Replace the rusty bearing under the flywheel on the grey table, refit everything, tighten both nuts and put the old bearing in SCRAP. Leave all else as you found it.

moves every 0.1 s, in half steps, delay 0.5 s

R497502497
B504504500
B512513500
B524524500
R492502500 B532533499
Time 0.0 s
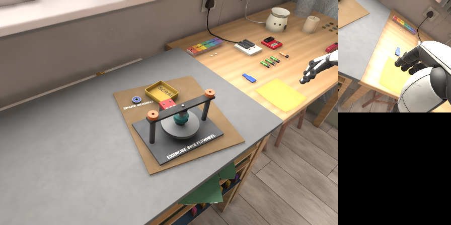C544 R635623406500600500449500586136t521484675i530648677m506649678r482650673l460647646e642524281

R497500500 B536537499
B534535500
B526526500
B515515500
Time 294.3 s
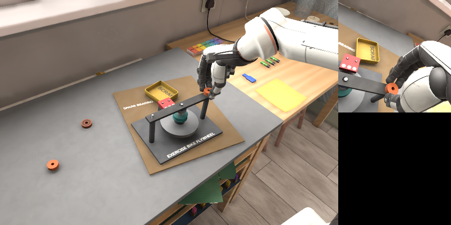C544 R540624402499600500480500598019t521549676i534588678m509590677r486558585l470558577e620546291

R499502499500570497500t505531488m499485494r500502498
R499502499497568497500
R499502499497568497500
R500502500497568497500
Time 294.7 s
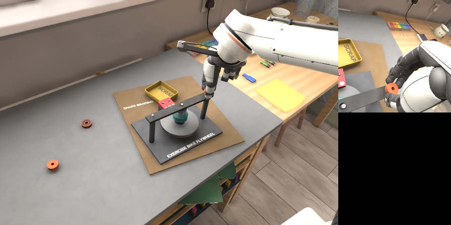C544 R540624403499600500531500595019t521548676i535587678m509590677r486559581l469559574e612545299

R500502500499568499500
R500502500497560500500t509531488r499501500
R501502499497550500500
R500502497499530499500
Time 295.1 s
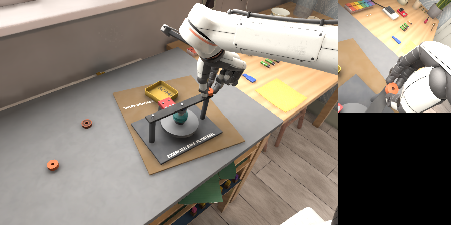C544 R540624403499600501574500567018t519549676i535586678m508589677r486560579l469559572e599547309

R501502496499512499500t512531488i496486495
R501502496
hold
R500500497500500500500t514531488i496485495m500485494
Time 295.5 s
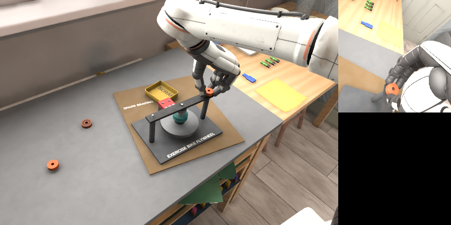C544 R539624404499600501596500528017t516549675i535585677m508589677r485560579l469559572e588552319

hold
hold
Rt515531488
hold
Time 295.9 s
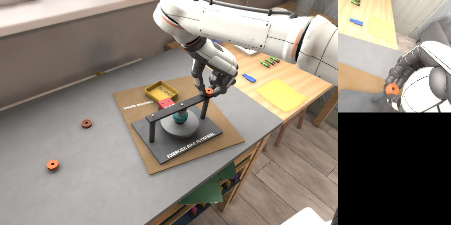C544 R539624404500600501597500523017t516549675i535585677m508589677r485561579l469559572e587553320

Rt511523492i497489496m499489495
Rt503507498i499497499m500497499
R500502497500500500500t499499500i500501500m500501500
Rt500499500i500502500
R501498496500500500500t500498500i500502500m500502500
R500486497t501498500i500502500m500502500
R498472496t502493500i500507500m500507500r500499502l500499502
R491456492t504486500i499513500m500512500r500499505l500498505
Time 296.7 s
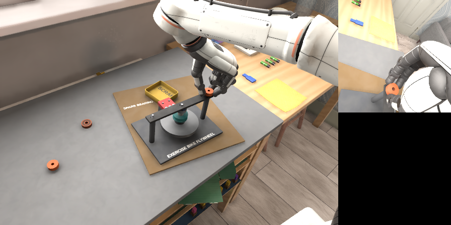C544 R539624404500600501597500524019t516548675i535586678m508590677r485561579l469559572e587553320

R481450488500498500500t504484500i499515500m500514500r500498505
R468466482499486499500t503489500m500508500r500498509l501498507
R455488475499474499500t502495501m500502500r500500506l501500505
R442502469500466500500r500500505l500501504
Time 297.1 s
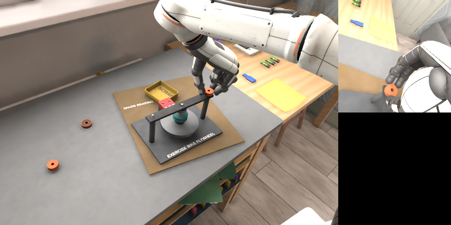C544 R540620404500600501597500524026t516544676i535590678m509593677r485560580l469559572e587553320

R433504463500464500500r500500503l501500502
R429506462501464501500l501500502
R429508462501464501500r500499502
R429508462501462501500r500499502l500499502
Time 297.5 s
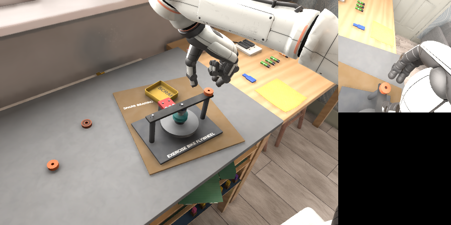C544 R533613400500600500594500533055t521529676i534604678m509606677r486558589l469556580e585553319

R430508464500462503500
R429508462499464501500l501499501
R429508462500464503500
R429510462500462503500
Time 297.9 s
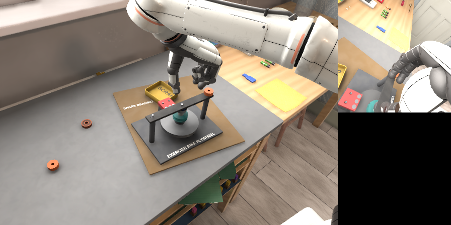C544 R518614393501600500582499557055t521528677i534604678m509605677r486558592l469557583e583553315

R430508461500462503500
R430510464500464503500
R430512464500464503500
R430516464500464503500
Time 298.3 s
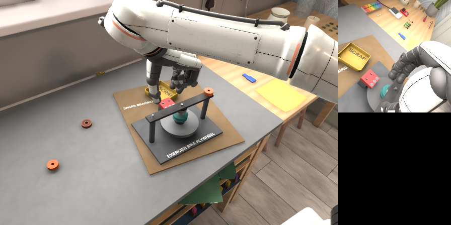C544 R503615386501600500563499577055t521528677i534604678m509605677r486557594l470556584e580553312

R432520465500464503500
R432526465500462503500
R435530465500462503500
R436532466500464503500
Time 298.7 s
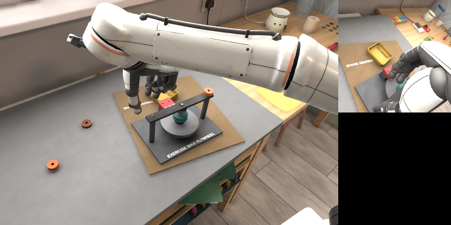C544 R488617378501600500539500592055t521528677i534604678m509605677r486557594l470556584e577554310

R436534466500464503500
R433536466500462503500
R436536466500462503500
R436534466500464503500
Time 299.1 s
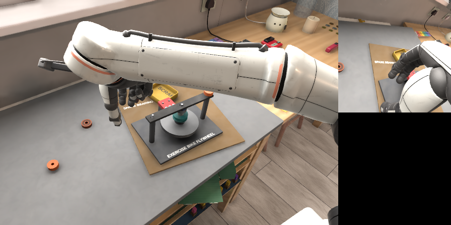C544 R474622371501600500512500599055t521528677i534604678m509605677r486557594l470556584e574556308

R436534466500464503500
R435534468499464504500
R435536468499464504500
R435536468500462503500
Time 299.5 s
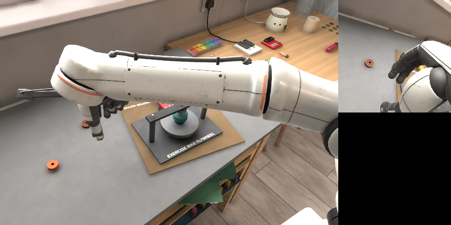C544 R460629364502600500485500599055t521528677i534604678m509605677r486557594l470556584e570558307

R438534468500464503500
R441532470499466504500
R446530473499470504500
R461522481500478503500
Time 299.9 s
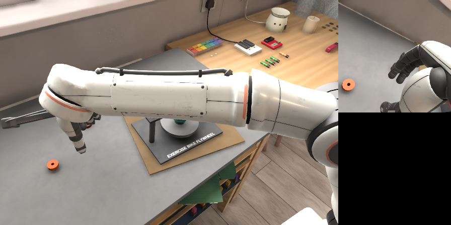C544 R446637358501600500458500591055t521528677i534604678m509605677r486557594l470556584e564561307

R475514488500488503500
R488506495499494504500
hold
hold
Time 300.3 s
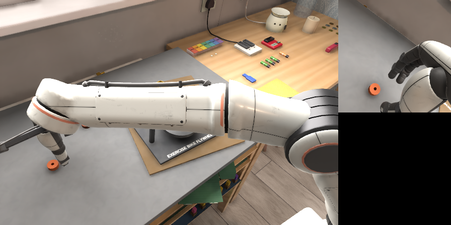C544 R434643351501600500437501577055t521528677i534604678m509605677r486557594l470556584e558566307

hold
hold
hold
R501504499
